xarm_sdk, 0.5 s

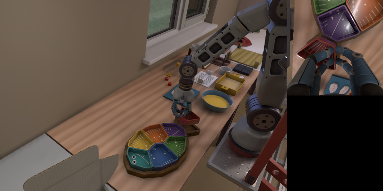R 601 107 90, -3 -2 -100, 93 37 -3, 0, tips 18 -7 146, 18 6 146, -18 6 146, -18 -8 146. Base. Camera 301 889 752, 45 -68 -58, -79 -60 8
arm.set_servo_cartesian([600.7, 107.5, 89.9, -178.2, 0.3, 111.9])
arm.set_gripper_position(0)
arm.move_thumb(18.0, -6.9, 145.7)
arm.move_index(18.4, 6.2, 145.8)
arm.move_middle(-18.4, 6.3, 145.7)
arm.move_ring(-18.4, -7.5, 145.7)
base.move(0.0, 0.0, 0.0)

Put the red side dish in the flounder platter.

arm.set_servo_cartesian([601.8, 106.4, 63.0, -178.6, 0.0, 111.9])
arm.move_thumb(18.1, 24.2, 124.4)
arm.move_index(18.4, -36.7, 111.3)
arm.move_middle(-18.4, -35.7, 111.8)
arm.move_ring(-18.4, 34.7, 112.0)
base.move(0.0, -0.2, 0.0)
